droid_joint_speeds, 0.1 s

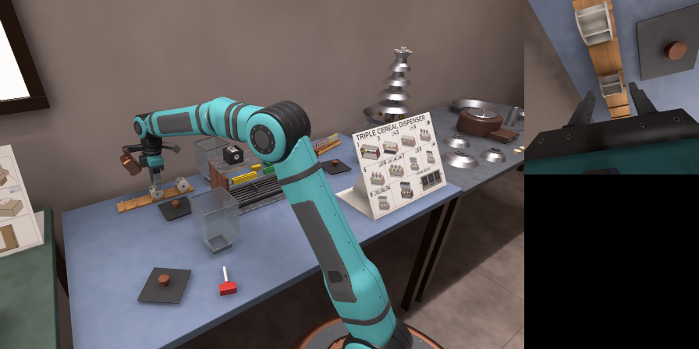R joints -5 28 78 5 72 -71, 923 97 67, 2 9 -100, -97 26 0, 60. Base. Camera -47 526 668, 60 -62 -50, -72 -69 -1

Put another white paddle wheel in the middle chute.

[0.00, 0.00, 0.00, 0.00, 0.00, 0.00, 0.45, 0.000, 0.000, 0.00]
